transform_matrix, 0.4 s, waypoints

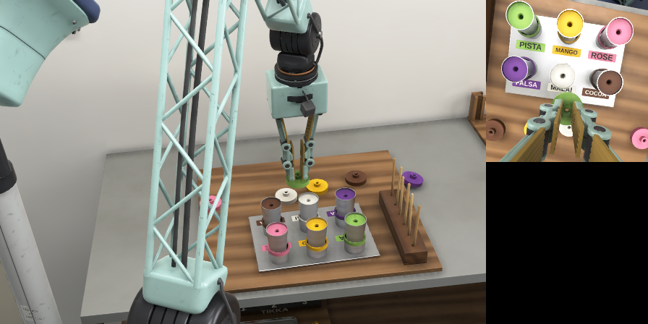R 617 -52 155, 1 2 -100, -38 92 1, 16. Base. Camera -603 -329 1047, 78 26 -57, 27 -96 -7
matrix: -0.925 -0.380 0.013 0.617 -0.380 0.925 0.017 -0.052 -0.019 0.011 -1.000 0.155; gripper: 0.016
base: 0.000 0.000 0.000

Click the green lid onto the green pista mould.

matrix: -0.925 -0.380 0.003 0.545 -0.380 0.925 0.000 -0.173 -0.003 -0.001 -1.000 0.183; gripper: 0.013
